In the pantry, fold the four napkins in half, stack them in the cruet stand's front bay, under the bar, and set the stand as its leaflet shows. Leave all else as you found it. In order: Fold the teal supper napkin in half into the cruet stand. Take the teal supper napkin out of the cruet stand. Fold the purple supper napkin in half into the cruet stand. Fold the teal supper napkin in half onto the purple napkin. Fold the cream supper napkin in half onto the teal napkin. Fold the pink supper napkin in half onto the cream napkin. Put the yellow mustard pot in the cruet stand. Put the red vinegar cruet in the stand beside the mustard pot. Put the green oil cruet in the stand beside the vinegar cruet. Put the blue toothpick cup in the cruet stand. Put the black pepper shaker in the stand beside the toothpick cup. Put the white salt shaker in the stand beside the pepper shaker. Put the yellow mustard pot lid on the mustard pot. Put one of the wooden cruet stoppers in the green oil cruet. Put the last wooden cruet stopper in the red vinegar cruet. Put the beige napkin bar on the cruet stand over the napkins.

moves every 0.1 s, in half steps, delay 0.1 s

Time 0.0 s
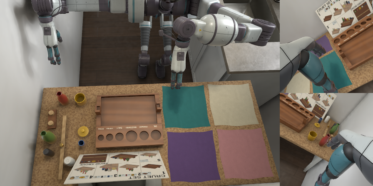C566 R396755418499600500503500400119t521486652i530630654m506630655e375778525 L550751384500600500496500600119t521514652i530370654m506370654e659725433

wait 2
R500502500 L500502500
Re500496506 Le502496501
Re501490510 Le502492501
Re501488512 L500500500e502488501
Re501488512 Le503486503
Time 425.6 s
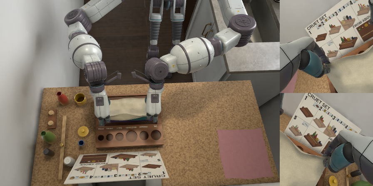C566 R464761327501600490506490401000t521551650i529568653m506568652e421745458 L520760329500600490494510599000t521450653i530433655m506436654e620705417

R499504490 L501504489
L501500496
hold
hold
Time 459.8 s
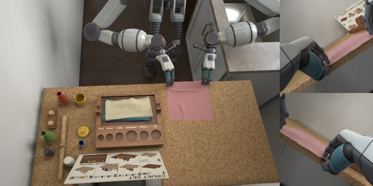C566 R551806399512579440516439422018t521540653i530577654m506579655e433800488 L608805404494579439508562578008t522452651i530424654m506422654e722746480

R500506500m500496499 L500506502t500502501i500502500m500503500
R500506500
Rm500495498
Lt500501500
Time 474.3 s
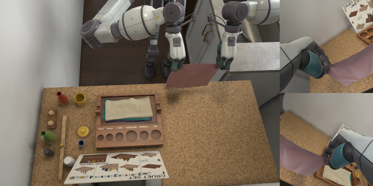C566 R547734387501599490506490401000t520556651i530573654m506573653e446738434 L604734390500600490494510599000t521449652i530431654m506432654e710697462

hold
hold
hold
hold
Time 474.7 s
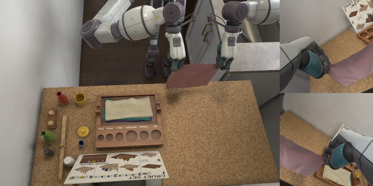C566 R547734387501599490506490401000t520556651i530573654m506573653e446738434 L604734390500600490494510599000t521449652i530431654m506432654e710697462

hold
hold
hold
hold
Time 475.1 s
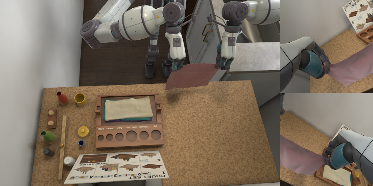C566 R547734387501599490506490401000t519556651i530572654m506573653e446738434 L604734390500600490494510599000t521449652i530431654m506432654e710697462

hold
hold
hold
hold
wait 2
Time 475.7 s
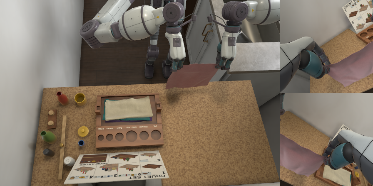C566 R547734387501599490506490401000t519556651i530572654m506573653e446738434 L604734390500600490494510599000t521449652i530431654m506432654e710697462

hold
hold
hold
hold
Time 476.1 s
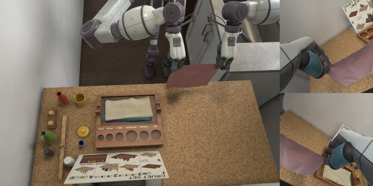C566 R547734387501599490506490401000t519556651i530572654m506573653e446738434 L604734390500600490494510599000t521449652i530431654m506432654e710697462

hold
R496498499e493488504 L496498501
R489496499e487478507 L490496501
R482492501500502500500e475474515 L482492501
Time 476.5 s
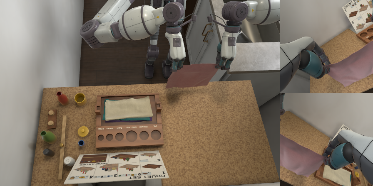C566 R547734386501599490506490401000t519556651i530572654m506573653e444736435 L603734390500600490494510599000t521449652i530431654m506432654e709697461

R475490500e471472518 L475490500
R467486498e461462526 L467486500
R461488500e456462532 L459486500
R454482499500500500500e457470534 L456482499
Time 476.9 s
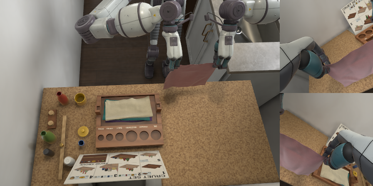C566 R541732386500599490505490401000t519556651i530572654m506573653e437729440 L598732390500600490494510599000t521449652i530431654m506432654e704694457

R454488499e463486532 L454488499500502500500
R454490497 L454490499
R456492497 L454492499
R454496497 L454496499
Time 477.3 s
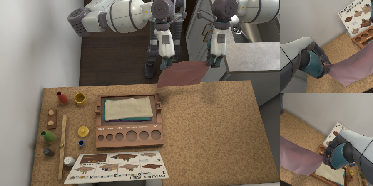C566 R531729386501600490505490401000t519556651i530572654m506573653e429727447 L588729390500600490495510599000t521449652i530431654m506432654e697691450

R452496498 L452494498
R452496500 L452496498e462486472
R454496499 L452496500e461482475
R454494499 L454496499
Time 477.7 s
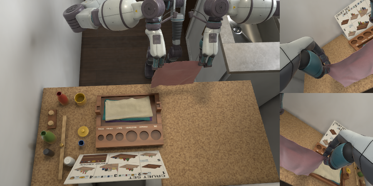C566 R522728386501600490505490401000t519556651i530572654m506573653e422728454 L578728389500600490495510599000t521449652i530431654m506432654e689688444

R454494497 L454494499
R454498497 L454498499
R454498497 L452498500
R454496497e472494538 L452498498e455486478
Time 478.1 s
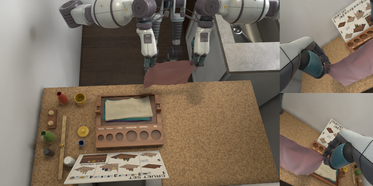C566 R512728386500600490505490401000t519556651i530572654m506573653e417728461 L569728389500600490495510599000t521449652i530431654m506432654e680686439

R452496498e474494537 L452496498
R452498500e476496537 L454496499
R454498499e476498537 L454498499
R454498499 L454498499
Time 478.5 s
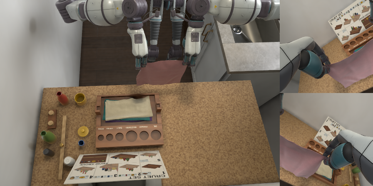C566 R502727385500600490505490401000t519556651i530572654m506573653e411727469 L559727389500600490495510599000t521449652i530431654m506432654e671684435

R454500497e483506531 L452500500
R452500498 L452500500
R454500497 L452500498
R454498497 L454500499
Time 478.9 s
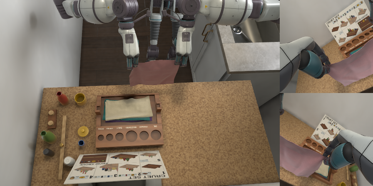C566 R492727385501600490505490401000t519556651i530572654m506573653e407728476 L549727389500600490495510599000t521449652i530431654m506432654e661683431

R454500499 L454500499e455490487
R452502500 L454500499e456488488
R454500499 L452500500
R454502499 L453504502
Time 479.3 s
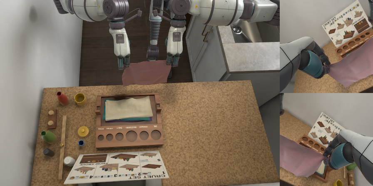C566 R482727385500600490505490401000t519557651i530572654m506573653e403727484 L539727388500600490495510599000t521449652i530431654m506432654e652681428

R454502497 L454502499
R454502499 L454502499
R452502500 L452502500
R452504500 L452504500e453492493
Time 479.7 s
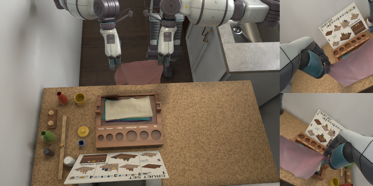C566 R473727385500600490505490401000t519557651i530572654m506573653e400726492 L529727388500600490495510599000t521449652i530431654m506432654e642681425

R454506499 L452506500
R458512498 L457510501
R460520498 L461518500
R470530497 L468530498
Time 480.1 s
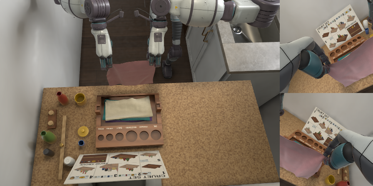C566 R463729385500600490505490401000t519557651i530572654m506573653e398725499 L520729388500600490495510599000t521449652i530431654m506432654e633681424

R479536497 L479538497
R491544496 L489542497
R497546495 L497544495e495514495
R501542489 L501542489e503516495
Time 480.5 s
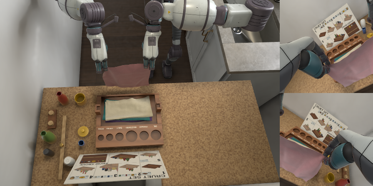C566 R459737384500600491505491401000t519557651i530572654m506573653e396726504 L516737388500600490495510599000t521449652i530431654m506432654e630685422

R503534479 L503534481
R504522466 L504524466
R504514458 L503516456
R503508454e514510457 L502508452
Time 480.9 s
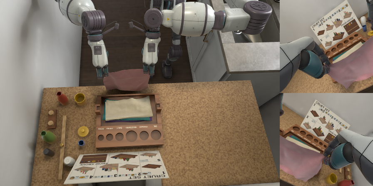C566 R460743379500600490505490401000t519557651i530572654m506573653e398729499 L516743383501600490495510599000t521449652i530431654m506432654e630689421

R505504453e514508457 L503506454
R503500454 L503502456e498504499
R503500454 L503500456e500500500
R503500454 L503498454
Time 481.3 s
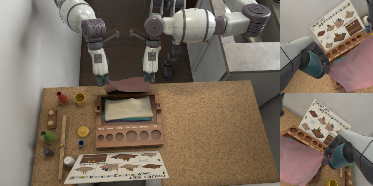C566 R460744369500600491505491401000t519557651i530572654m506573653e401730490 L517744373501600491495509599000t521449652i530431654m506432654e630690421

R503504454 L503502454
R504502451 L502500452
R505502453 L502502452
R503502454 L503502454e493506498
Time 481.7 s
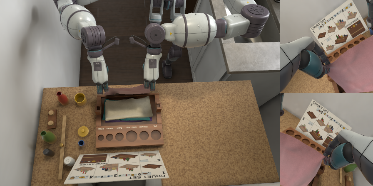C566 R461744359500600491505491401000t519557651i530572654m506573653e405733481 L517744363501600491495509599000t521449652i530431654m506432654e629692420

R503502454 L503504456e491502498
R503506456 L503506456
R503510456 L501510456
R504518458 L503516456t501497499i500503499m500500499
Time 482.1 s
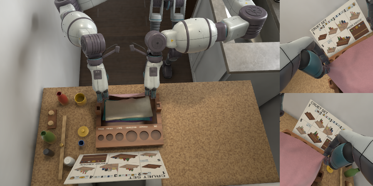C566 R461745350500600491505491401000t519557651i530572654m506573653e409735473 L518745354501600491495509599000t521449652i530431654m506432654e627694419

R504520458 L501520456t501498500i500502500
R502522460 L502524460
R502522460 L502524460e493512498
R503524462 L502522460
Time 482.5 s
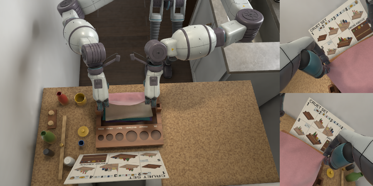C566 R462750341500600491506491401000t519557651i530572654m506573653e413737467 L518750345501600491495509599000t521449652i530431654m506432653e625698418

R503526462 L503524462t501497499i500503499
R502524460 L501524463
R502524460 L503524462
R504520466 L502520467
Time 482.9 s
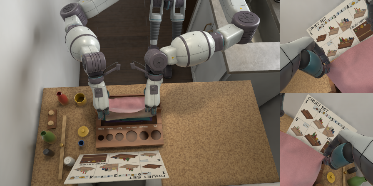C566 R462755333500600491506491401000t519557651i530572654m506573653e418740462 L518755337501600491495509599000t521449652i530431654m506432653e622702417

R503514472 L503514472
R501508481 L501508481
R499504488 L501504487
L499502494
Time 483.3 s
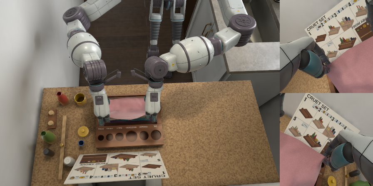C566 R463758328500600491506491401000t519557651i530572654m506573653e420741459 L519758331501600491495509599000t521449652i530431654m506432653e620704417

hold
hold
R502500500
hold
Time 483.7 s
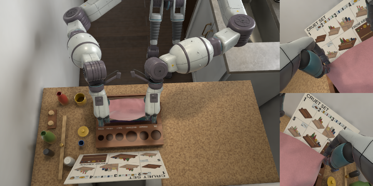C566 R463758327500600490505490401000t519557651i530572654m506573653e420741459 L519758331500600490495510599000t521449652i530431654m506432653e620704417

hold
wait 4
R500500498 L501500498
R500500494 L500500494
R501502487500500498500 L501500487500498500500e497494503
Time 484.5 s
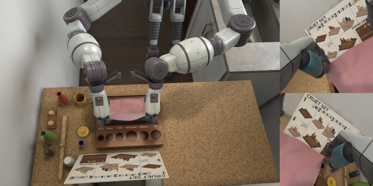C566 R463758327500600490505490401000t519557651i530572654m506573653e421741458 L519758330500600490495510599000t521449652i530431654m506432653e620704417

R502504485 L502502483
R500510485 L503506479
R501518487e503500497 L501512481
R500526492 L501518487498500500500
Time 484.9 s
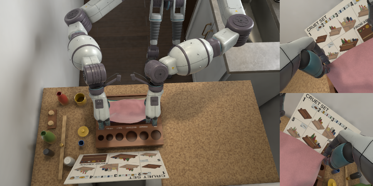C566 R463760324501600491505491401000t519557651i530572654m506573653e422742456 L519759326501600490494510599000t521449652i530431654m506432653e618704417

R501526496 L499526494
R500528500 L500530498
R500528500 L500528500
R500530500 L500530502
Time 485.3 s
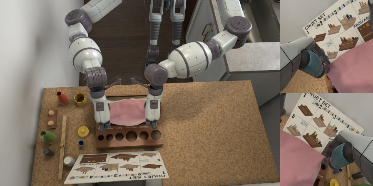C566 R463766323501600490505490401000t519557651i530572654m506573653e422743457 L519765325500599490494510599000t521449652i530431654m506432653e618708417

R500530502 L501532504
R501528504 L499530504e502508500
R500526506 L500526506
R498520515498500500500 L499520513
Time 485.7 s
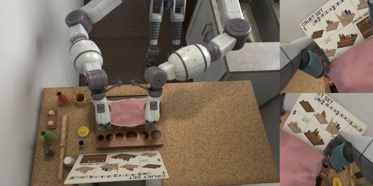C566 R463772324501600490506490401000t519557651i530572654m506573653e421746458 L519771326500599489494511599000t521449652i530431654m506432653e618710416

R498512523 L501518520
R497506530498500499500 L499510527
R499504529498500499500 L499506529498500500500
R497504530498500499500 L499504529
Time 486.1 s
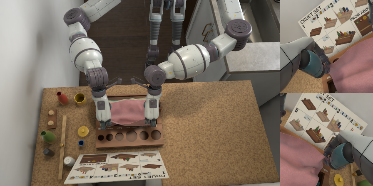C566 R463773329501599488505488401000t519557651i530572654m506573653e418747464 L519773331500599489494511599000t521449652i530431654m506432653e621711416

R499506529498500499500 L497506530498500499500
R497508530496500499500 L497508530496500499500e508496500
R497508530492500500500 L497508530494500500500e511490501
R497510528489500499500 L499508529492500500500
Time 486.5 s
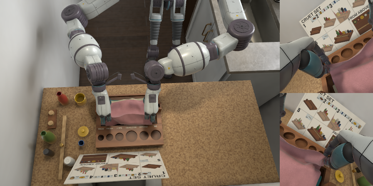C566 R462775335501599484505484401000t519557651i530572654m506573653e413747471 L519775337500599485494515599000t521449652i530431654m506432653e624710416

R499508527489500499500 L499508529489500499500
R497510528491500498500 L499510529489500499500
R499510527489500499500e477492539 L497510528489500499500
R497512528489500499500 L497512528489500499500
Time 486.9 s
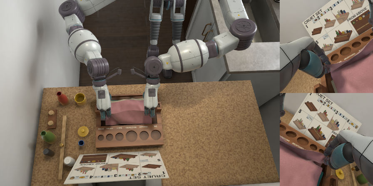C566 R462777340501597476505476403000t519557651i530572654m506573653e408747479 L518776343501597477494523597000t521449652i530431654m506432653e626711417

R497512530489500499500 L499514527489500499500
R497512528489500499500 L499512527489500499500
R499514527489500499500 L499514527489500499500e500500500
R499516527489500499500 L499516527489498499500e498496500
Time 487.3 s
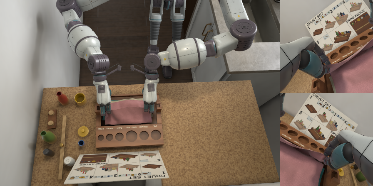C566 R462779346502595469505469405000t519557651i530572654m506573653e404746488 L518779349501595469495531595000t521449652i530431654m506432653e627711416

R498516525489500499500 L499516527489498499500
R498516523489500499500 L498516525489500499500
R498516523489500499500 L498518525489500499500
R498518523489500499500 L500520523489500499500
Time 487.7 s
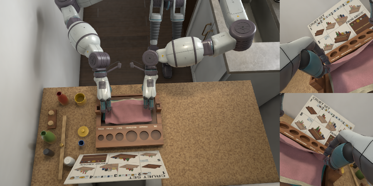C566 R461782351502592461505461408000t519557651i530572654m506573653e401745495 L518782354502592461494539592000t521449652i530431654m506432653e626713416

R497520521489500499500 L498520523489500499500
R499522521489500499500 L499522521489500499500
R499520519489500499500 L499520519489500499500
R500518516492500500500 L498518515489500499500e487506499
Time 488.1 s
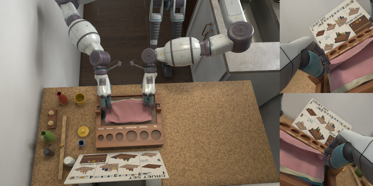C566 R461786355503589454505454411000t519557651i530572654m506573653e399744501 L518786358502589454495546589000t521449652i530431654m506432653e625716416

R499514513494500500500 L499514513492500500500e487504499
R500510508496500499500 L498510509496500499500
R499508504496500499500 L501508504498500499500
R500504502
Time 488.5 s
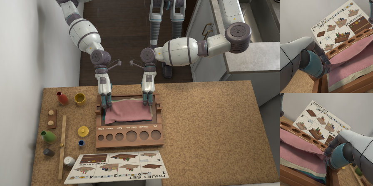C566 R461788357503587450505450413000t519557651i530572654m506573653e399744504 L517788360503587450495550587000t521449652i530431654m506432653e624716416

hold
L500500500
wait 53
R498500500 L500502502
R497502503498500500500 L501502506498500500500
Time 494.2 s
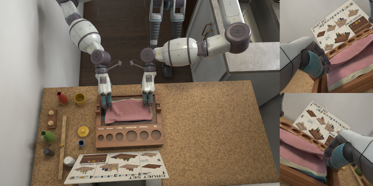C566 R461788357503587450505450414000t519557651i530572654m506573653e398744504 L517789360503587450495550586000t521449652i530431654m506432653e624717416

R496504507496500501500 L501504510496500499500
R494506510496500499500 L500506515494500500500
R492506510494500500500 L498510517
R490508509 L500508515496500499500
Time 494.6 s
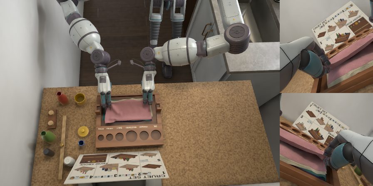C566 R460789358503585447505447415000t519557651i530572654m506573653e398744506 L517790362503585447495553585000t521449652i530431654m506432653e623718416

R493504506496500501500 L501506510496500499500
R497502503 L500504506
R499502502
hold
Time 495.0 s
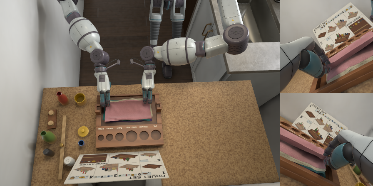C566 R459790359503584446505446416000t519557651i530572654m506573653e397743508 L517791364503584446495554584000t521449652i530431654m506432653e622719416

R500500500
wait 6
Rt504506498i499493498m500501500 Lt501499499i499502499
Rt503498500i500497499m500502501 Lt500504500i499498500m500497501
Rt503487502i500503500m500504502 Lt500510501i500493500m500493501
Rt502483502i500505500 Lt500511501i500492501m500492501
Rt501484502i500507501
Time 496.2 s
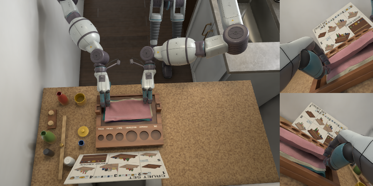C566 R459790359503584446505446416004t521550652i530572654m506576654e397743508 L517791364503584446495554584007t521455653i530428654m506427654e622719416

Rt500492500i500504500 Lm500497500
Ri500501500 Li500499500
hold
hold
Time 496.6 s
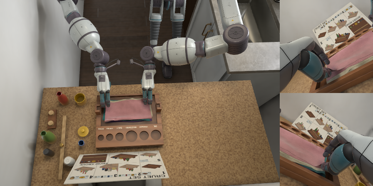C566 R459790359503584446505446416018t521538653i530577654m506577655e397743508 L517791364503584446495554584017t521461653i530423655m506423654e622719416

hold
R500498502 L501500504
R500496508 L500498508e498492500
R500494515 L500492515e498490500
R500488523502500500500 L499486521502498500500e498488500
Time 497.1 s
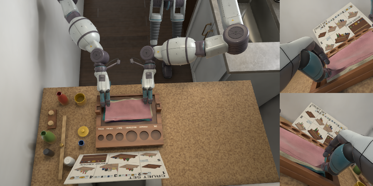C566 R459789361503584446505446416018t521538653i530577654m506577655e397742509 L517790365503584445495555584017t521461653i530423655m506423654e622717416

R499482529506500499500 L499482529506498500500e504488501
R498470533512500499500 L498470533512500499500e511480501
R501466535516500500500 L498466533516500500500e511478501
R501466529519500501500 L501466527521500501500
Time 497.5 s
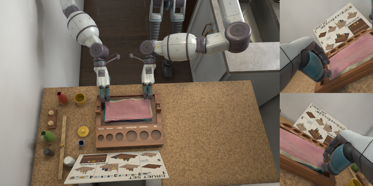C566 R459784367503588452504452413018t521538653i530577654m506577655e395734513 L517785372503588452495548588017t521461653i530423655m506423654e624714416

R501470520519500503500 L500470516521500501500
R501476510519500501500 L498476509517500502500
R501484506515498500500 L497484505513500501500
R501488504511498501500 L499488502508500500500
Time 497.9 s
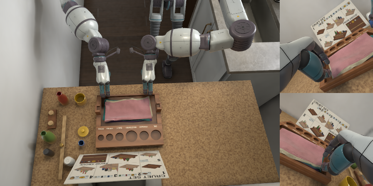C566 R459779371502593463505463407018t521538653i530577654m506577655e395732512 L517780375502593463494537593017t521461653i530423655m506423654e626712416

R499492502 L500494502506500500500
hold
hold
R500500500 L500500498
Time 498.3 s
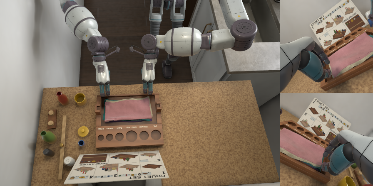C566 R459778371502594465505465406018t521538653i530577654m506577655e395732512 L517779376502594466494535594017t521461653i530423655m506423654e627712416

hold
Rt500497500i500504500m500504499 L502498500t500504500i500497500m500497500
R496498499502500500500t500493500i500507500m500508499 L507496502500502500500t500507500i500493500m500493500
R491496498504500499500t500490500i500510500m500510500 L516492504500504500500t500510500i500490500m500490500e521486503
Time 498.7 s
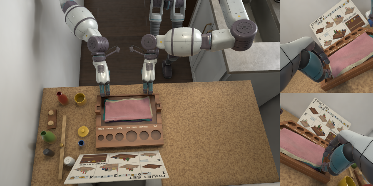C566 R459778371502594466505466406025t521535653i530581654m506581654e395732512 L517779376502594466495535594023t521464653i530420655m506420654e628711417

R484492496506502500500t500489500i500511500m500511500 L524488504500508500500t500508500i500492500m500492500e536480505
R478490495509502502500t500489500i500511500m500511500 L534484506502510500500i500495500
R474486494511500501500t500489500i500511500m500511500 L546480509502514500500
R469488493513500501500t500489500i500511500m500511500 L554480509502516500500
